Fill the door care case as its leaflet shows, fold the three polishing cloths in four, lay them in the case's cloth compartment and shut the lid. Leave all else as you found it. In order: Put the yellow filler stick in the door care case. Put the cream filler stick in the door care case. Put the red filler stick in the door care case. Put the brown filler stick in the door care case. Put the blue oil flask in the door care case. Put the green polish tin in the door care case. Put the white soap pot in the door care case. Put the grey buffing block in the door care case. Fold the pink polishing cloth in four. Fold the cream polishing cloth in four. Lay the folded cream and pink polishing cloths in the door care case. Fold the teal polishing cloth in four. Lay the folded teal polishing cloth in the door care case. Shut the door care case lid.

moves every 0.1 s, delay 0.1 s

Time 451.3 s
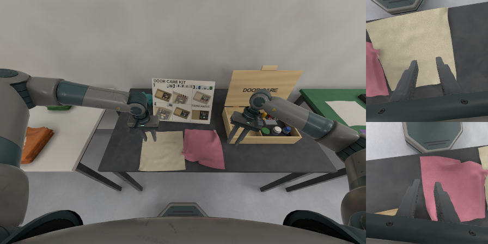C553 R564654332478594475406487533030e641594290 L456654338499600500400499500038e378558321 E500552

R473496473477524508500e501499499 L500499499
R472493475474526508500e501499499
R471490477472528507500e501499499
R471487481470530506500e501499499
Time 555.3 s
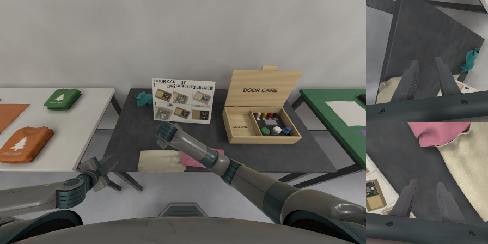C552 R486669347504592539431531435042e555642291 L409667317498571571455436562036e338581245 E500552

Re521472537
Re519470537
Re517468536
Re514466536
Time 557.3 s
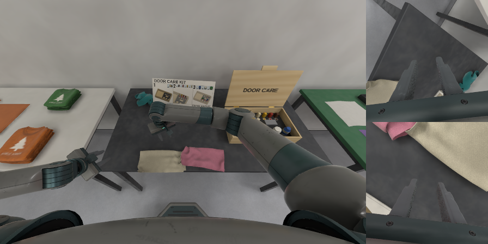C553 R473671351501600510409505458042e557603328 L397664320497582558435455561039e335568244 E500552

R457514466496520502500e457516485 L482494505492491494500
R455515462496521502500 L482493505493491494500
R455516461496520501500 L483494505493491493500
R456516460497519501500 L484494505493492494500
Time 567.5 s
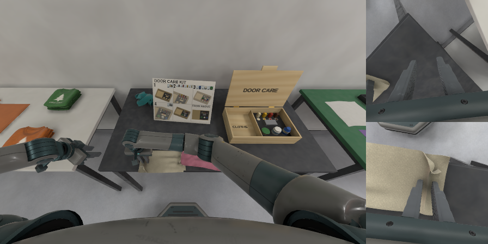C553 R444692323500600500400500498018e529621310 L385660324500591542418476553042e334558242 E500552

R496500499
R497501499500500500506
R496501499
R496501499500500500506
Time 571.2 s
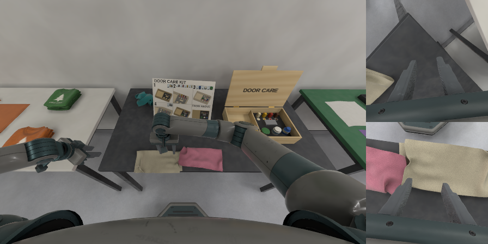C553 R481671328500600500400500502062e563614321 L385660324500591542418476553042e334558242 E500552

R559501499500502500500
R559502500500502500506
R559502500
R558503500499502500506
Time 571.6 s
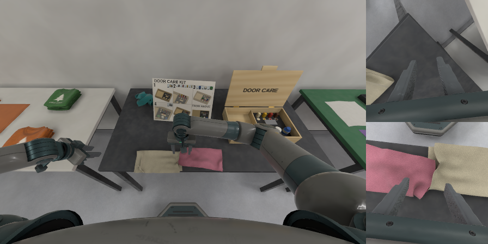C553 R501672329499600500400499505074e583614318 L385660324500591542418476553042e334558242 E500552

R554505499
R548509499500502499500
R539514498500502499500
R530517498e526499487 L500499499
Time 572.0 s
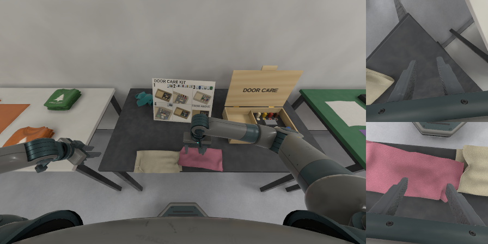C553 R518674329499600500400499507080e600613312 L385660324500591542418476553042e334558242 E500552

R524519498
R517516499500501500500
R512511498
R506506499
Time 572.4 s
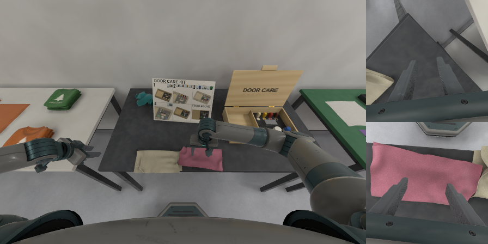C553 R526680328500600500400500508080e608613308 L385660325500591542418476553042e334558242 E500552

hold
hold
hold
R501502499
R501505499
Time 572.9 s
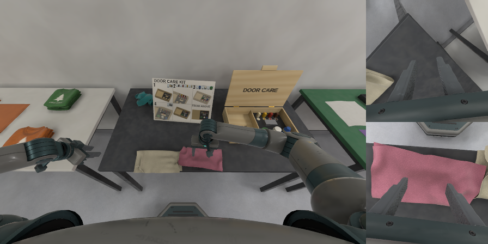C553 R527682328500600500400500508080e609613307 L385660325500591542418476553042e334558242 E500552

R502510499
R502515500
R502518500500501500500
R501518500
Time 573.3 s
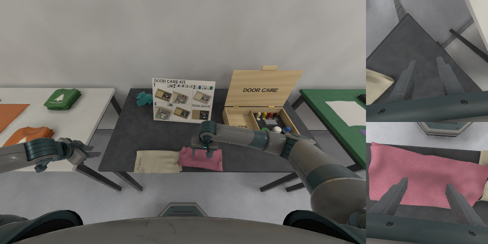C552 R527685329500600500400500508080e609615306 L385660325500591542418476553042e334558242 E500552

R501515500
R501511500
hold
R501502499
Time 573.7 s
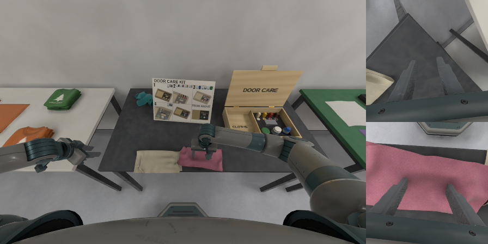C553 R527691329500600499400500509080e608617304 L385660325500591542418476553042e334558242 E500552

hold
R501500499
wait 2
R501500499
R501501499
R501503499
R501504499
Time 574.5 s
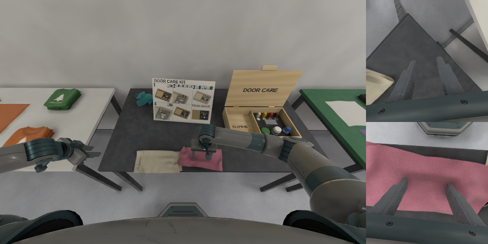C553 R527691329500600500400500509080e608617304 L385660325500591542418476553042e334558242 E500552

R501504499
R500504499
R500504499501500500494
R499504499
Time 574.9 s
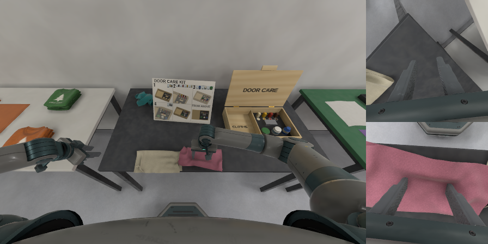C552 R527692329500600500400500509080e608618304 L385660325500591542418476553042e334558242 E500552

R498503499500500499494
R498503499
R498503499500500500494
R498503499
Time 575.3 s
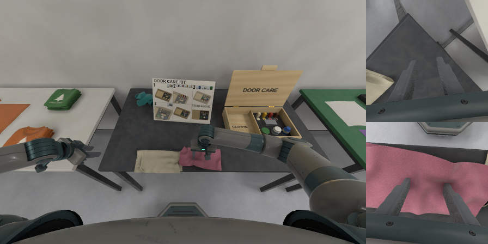C552 R527692329500600500400500509069e608618304 L385660325500591542418476553042e334558242 E500552

R498503499500500500495
R497503499
R497503499500500499495
R497502499
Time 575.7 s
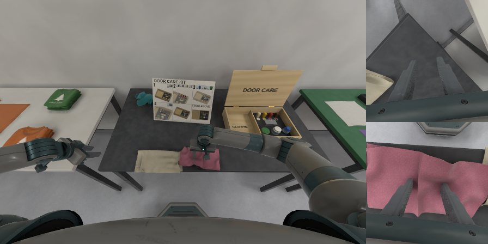C552 R526692329500600500400500509058e607618305 L385660325500591542418476553042e334558242 E500552

R497503499500500500495
R497503499
R498503499500500500495
R498503499
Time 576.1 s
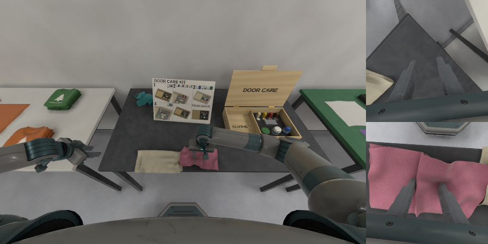C552 R524692330500600500400500509048e606618305 L385660325500591542418476553042e334558242 E500552

R498502499500500499495
R497503499
R497503499500500500495
R497503499
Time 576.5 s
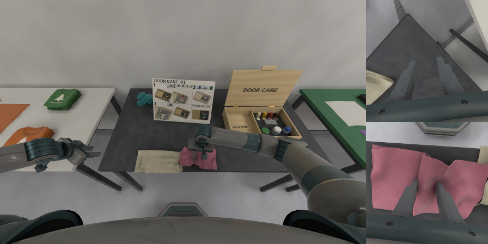C552 R523692330500600500400500509038e605619305 L385660325500591542418476553042e334558242 E500552

R498503499501500500495
R497503499
R498503498500500499495
R497503498
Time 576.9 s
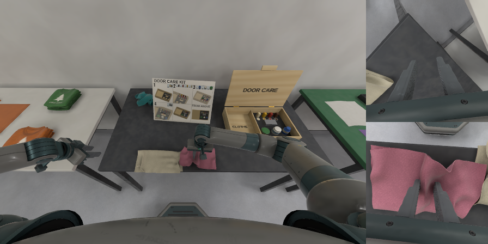C552 R522692330500600500400500509028e604619306 L385660325500591542418476553042e334558242 E500552

R498503498500500500495
R497503499500500500500
R498503499500500500495
R497503499
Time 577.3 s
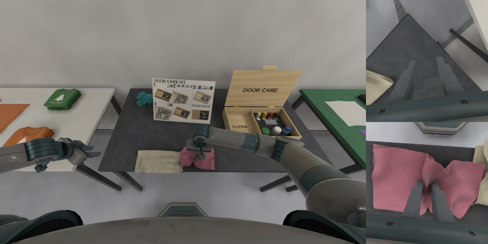C552 R521692330500600500400500509018e603619306 L385660325500591542418476553042e334558242 E500552

R497503499500500500496
R496503499
R496502499500500500497
hold
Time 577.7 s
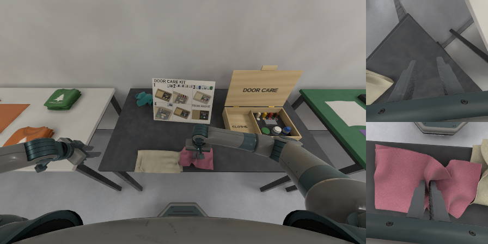C552 R520692330500600500400500509009e601620306 L385660325500591542418476553042e334558242 E500552

R499503499500500500497
hold
hold
hold
R499499499
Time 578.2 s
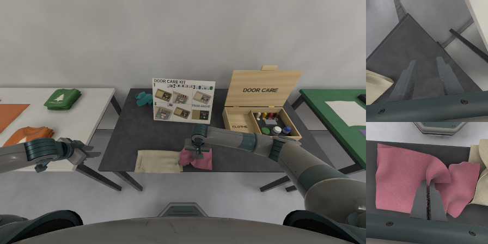C552 R519692330500600499400500509003e601620307 L385660325500591542418476553042e334558242 E500552

R497497499501500500504
R493491499
R489483499
R487477500500499500500
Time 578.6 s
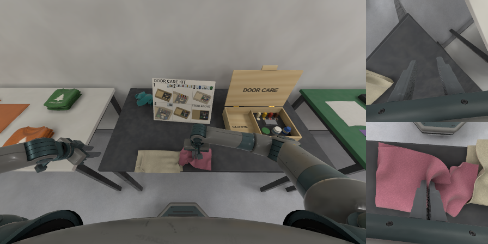C553 R517691330500600500400500509003e600620307 L385660325500591542418476553042e334558242 E500552

R486475500
R485475500500499500500
R484476500500499500500
R483476500
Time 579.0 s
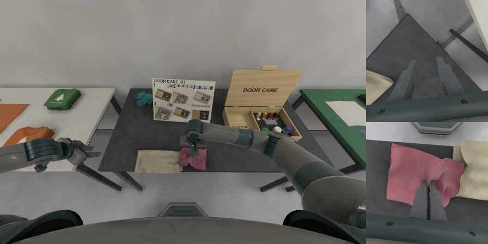C553 R512683330500600500400500508003e596618310 L385660325500591542418476553042e334558242 E500552

R483476500
R483477500500499500500
R483477500
R484477500e482489515
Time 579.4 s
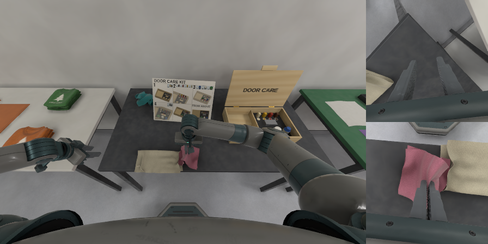C553 R506675330500600500400500507003e590616314 L385660324500591542418476553042e334558242 E500552

R484478499500499500500e483484517
R488483499e488482517
R492488500500499500500e492483514
R497494499
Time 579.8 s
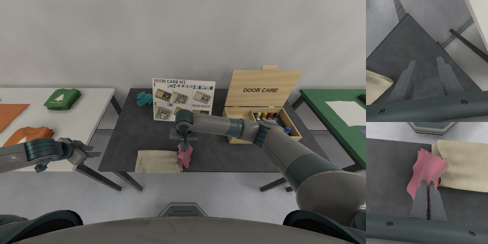C553 R501668330500600500400500506003e585612319 L385660324500591542418476553042e334558242 E500552

hold
R501498499
hold
hold
hold
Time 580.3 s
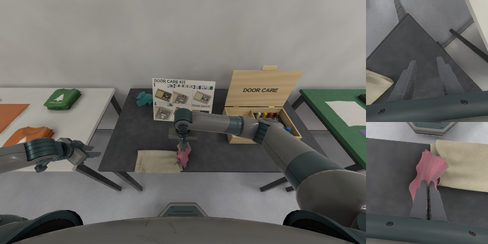C553 R501667331500600500400500506003e584609321 L385660324500591542418476553042e334558242 E500552

hold
R503499499500500501500
R506499499500500502500
R513500499501500505500
R518500499501500508500
R523501499501500510500
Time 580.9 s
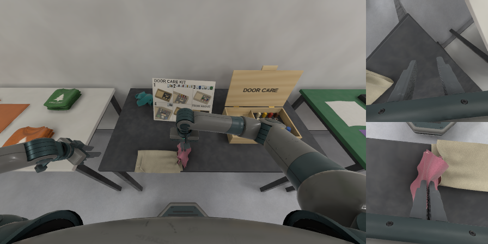C553 R502667330498600500400498506003e588610320 L385660324500591542418476553042e334558242 E500552

R524501499500499512500
R523504499500499513500
R522506499500500515500
R522509498501500516500
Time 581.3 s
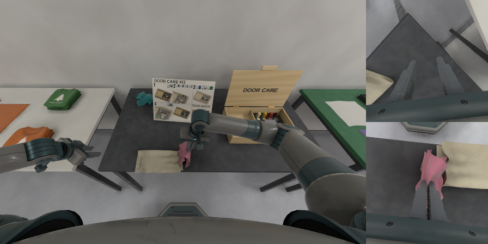C553 R509668331485599501401485505003e602610313 L385660324500591542418476553042e334558242 E500552

R522509499501500517500
R522510498501500518500
R522510499501500518500
R522512499502500519500
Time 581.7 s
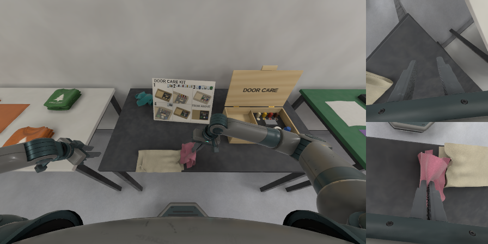C553 R516671330467594501406467505003e619611301 L385660324500591542418476553042e334558242 E500552

R521514499502500520500
R520515498502500521500
R520515498501500520500
R520514499501500520500
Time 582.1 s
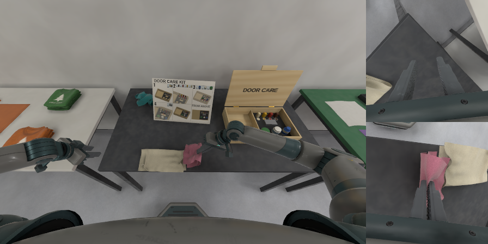C552 R523676330446584502416446504003e633611286 L384660325500591542418476553042e334558242 E500552

R520514500501501519500
R518514500501501517500e514499475
R516513500502501515500
R514512499502501514500
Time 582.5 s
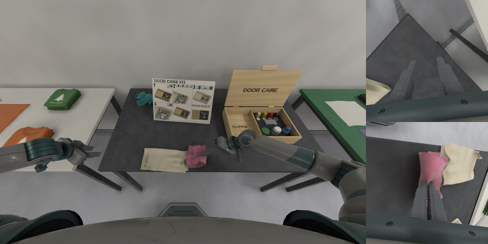C552 R529681330429570503430429504003e640610275 L384660325500591542418476553042e333558242 E500552

R512511499501500513500
R510508499501500510500
R507506499501500507500
hold
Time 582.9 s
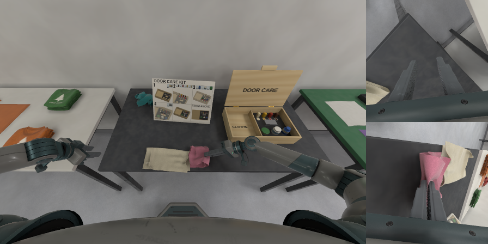C552 R534685330419559504441419503003e641613269 L384660325500591542418476553042e333558242 E500552

hold
hold
hold
R500499499
hold
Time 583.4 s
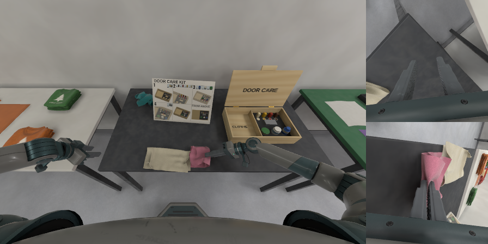C552 R534686330417556505444417503003e640614267 L384660325500591542418476553042e333558242 E500552

R500499499
R499499499
hold
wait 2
R501499499500500500510
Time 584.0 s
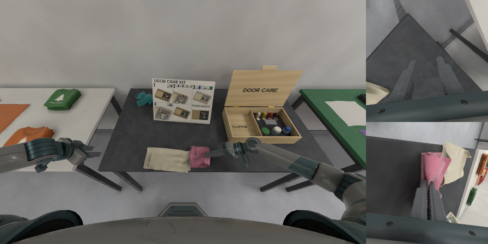C552 R534686330417556505444417503003e640615267 L384660325500591542418476553042e333558242 E500552

R501499499500500500512
R501498499
R502497499500500501506
R506496499
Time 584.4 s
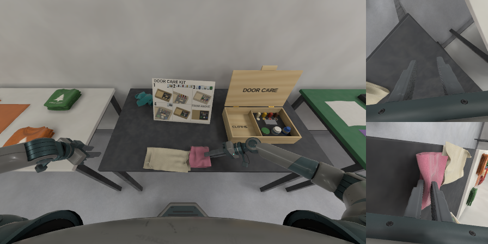C552 R534686330417556504444417503015e640614267 L384660325500591542418476553042e333558242 E500552

R511495499
R516494498500500501500
R521494498500500502504
R523494498
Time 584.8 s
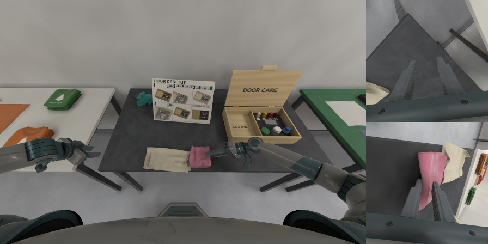C552 R537685330417555504445417503021e642613266 L384660325500591542418476553042e333558242 E500552

R523493498500500502505
R520488499500500499500
R516484498500500496506
R510478499500500492500
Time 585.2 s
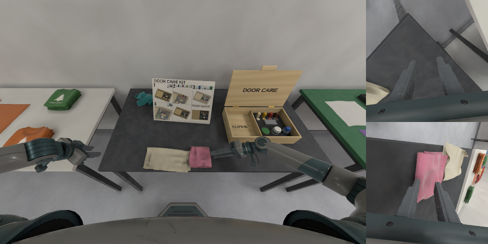C552 R544682330416554504446416503030e645610263 L384660325500591542418476553042e333558242 E500552

R507475498499500489504
R505476498499500489500
R504480499499500491500e509478511
R503487499
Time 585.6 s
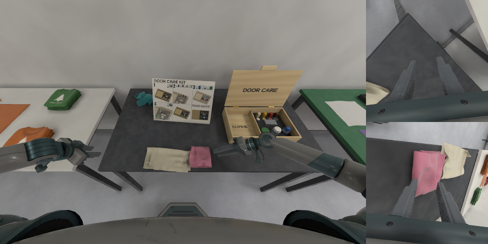C552 R547675329423563504437422504040e650602265 L384660325500591542418476553042e333558242 E500552

hold
hold
hold
hold
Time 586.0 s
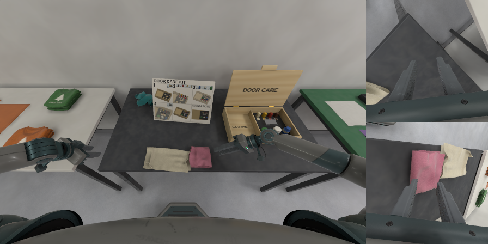C552 R548672329425567504434425504040e651598267 L384660325500591542418476553042e333558242 E500552

R496500499500500498500
R491500498500500496506
R480500498500500491500
R470500498500500486507
R462500498499501482500
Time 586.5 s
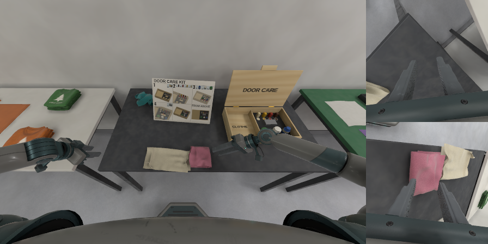C552 R545672329429570503430429504046e650598269 L384660325500591542418476553042e333558242 E500552

R459499499499501480506
R458499500500501479500
R457499500500501479505
R456500499500501479500
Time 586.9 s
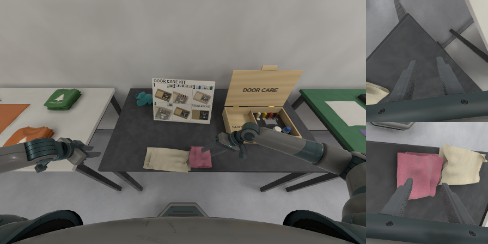C552 R532672328446584503416446505059e640604282 L384660325500591542418476553042e333558242 E500552

R454502498499501481504
R451504498499501482500
R448507497499501483504e424517548
R447508496500500484500
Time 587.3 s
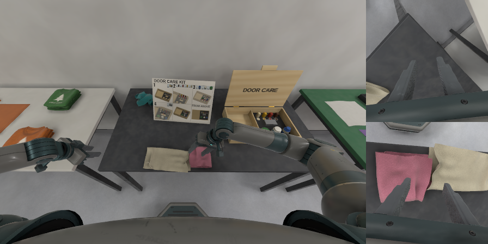C552 R516673328466594502406466506068e619612300 L384660325500591542418476553042e334558242 E500552

R447508496500500484504
R447508496500500485500
R447508497499500485504
R448511496499500487500
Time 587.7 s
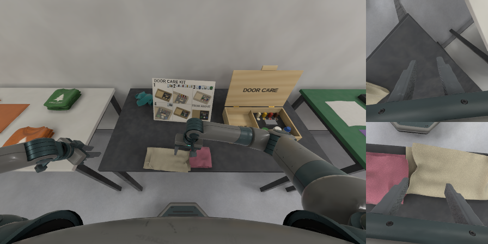C553 R498677327485599501401485507076e592617313 L385660324500591542418476553042e334558242 E500552

R451514496500500489500e425501513
R460520496500500493500
R471524498501500496500
R484526499
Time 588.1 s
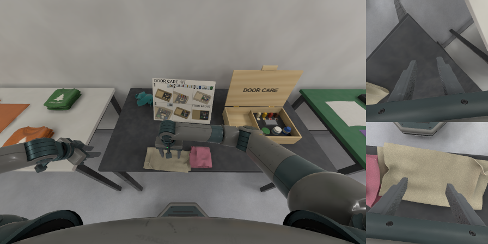C553 R481682326499600500400499507080e567618318 L385660324500591542418476553042e334558242 E500552

R493523499
R498517499
R500510499
R500505499
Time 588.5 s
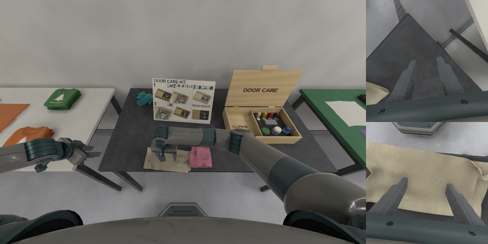C553 R477690326500600501400500507080e561621316 L385660324500591542418476553042e334558242 E500552

R501502499500500500500
R501500499
hold
hold
